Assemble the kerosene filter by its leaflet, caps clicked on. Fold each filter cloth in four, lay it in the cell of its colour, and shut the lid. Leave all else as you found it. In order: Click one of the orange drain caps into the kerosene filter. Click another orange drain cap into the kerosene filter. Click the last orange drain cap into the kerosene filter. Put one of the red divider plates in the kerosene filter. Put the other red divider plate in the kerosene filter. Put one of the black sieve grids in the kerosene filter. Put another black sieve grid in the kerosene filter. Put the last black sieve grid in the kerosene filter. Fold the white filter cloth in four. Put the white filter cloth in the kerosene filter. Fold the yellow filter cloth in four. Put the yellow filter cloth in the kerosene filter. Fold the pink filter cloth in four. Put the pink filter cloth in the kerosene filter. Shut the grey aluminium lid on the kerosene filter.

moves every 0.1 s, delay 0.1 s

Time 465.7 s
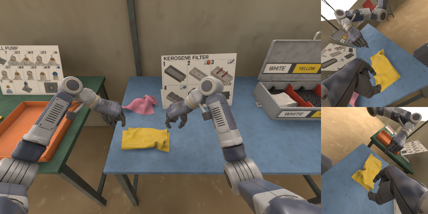C545 R517631345500600500400500502017t515524625i515570625m507544574r490541566l478539560e563620286 L452630347508600500400508502017t515476624i515430625m506457575r490460566l479461560e399604282 E500545

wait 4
R500500499
hold
R500500499
hold
hold
R500500498t500506500i500495500 L501501498t500495500i500505500
R499502496 L502502497
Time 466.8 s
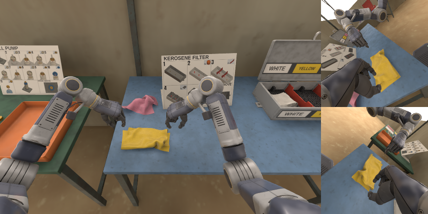C545 R516631344500600500400500502017t515525625i515570625m507544574r490541566l478539560e563620286 L452631347508600500400508502017t515476624i515430625m506457574r490460566l479461560e399604282 E500545

R497504493t500506500i500494500 L503504494500500501500t500495500i500505500
R496506490t500505500i500494500 L504507491500500502500t500496500i500505500
R494508488t500505500i501494500 L505510489500500502500t500496500i500505500
R493510486t500505500i501494500 L507512487500500503500t499496500i500505500
R492511485t500502499i500498499 L507513487500500503500t499496500i500506500
